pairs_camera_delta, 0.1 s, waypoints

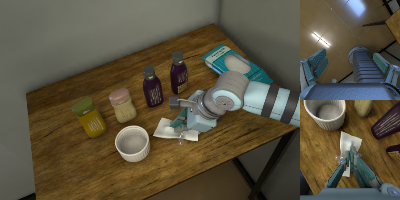R 80 74 682, -33 40 85, 12 -88 46, 2. L -281 378 209, 14 61 78, 39 -76 52, 120. Camera 614, -14 -61 -78

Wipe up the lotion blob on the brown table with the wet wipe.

R: position x=+13 y=+9 z=-8 rotation rx=+0.2 ry=+0.6 rz=+0.1 grip=-2 | L: position x=+0 y=-1 z=+0
